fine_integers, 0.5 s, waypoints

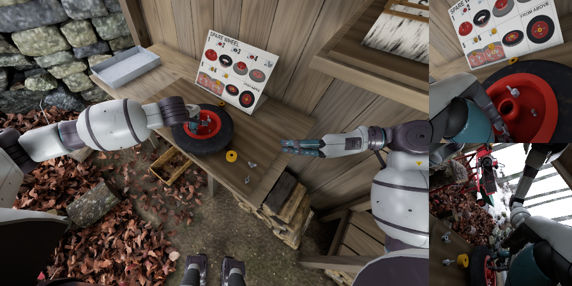R 450 -259 1051, 52 51 -69, -43 85 30, 119, tips 21 -14 152, 30 130 154, 6 130 155. L 589 139 923, 1 1 -100, -100 5 -1, 3, tips 26 -42 154, 24 -75 156, 9 -54 93. Base. Head 5 56. Camera 111 7 1528, 56 5 -83, 9 -100 0
45011,-25865,105087,-4128,23758,5835,11900,2130,-1360,15190,2992,12960,15360,575,13027,15451,58863,13910,92314,-21524,22731,-38,260,2576,-4156,15397,2355,-7498,15574,876,-5415,9330,0,0,0,862,9798

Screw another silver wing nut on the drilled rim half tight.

45019,-25969,105123,-4168,23766,5738,11900,2125,-1354,15192,2996,12954,15362,572,13022,15453,58689,13671,93184,-27394,15267,-26,0,1204,-4617,15090,2512,-6727,15158,877,-5416,9341,-42,28,4,832,9793
